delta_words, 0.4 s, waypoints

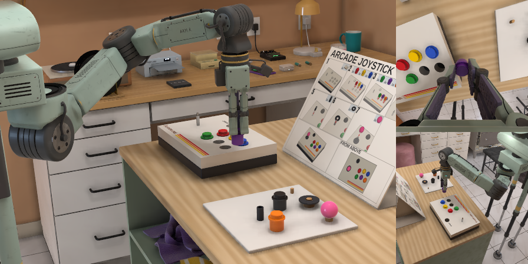R 71 468 1486, 1 100 0, 10 0 -99, 23. Base. Camera 602, -1 31 95, 100 5 0

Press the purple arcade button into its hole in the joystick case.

R left 36 down 3 away 88 cw 4 tipleft 1 close 23 B500500500
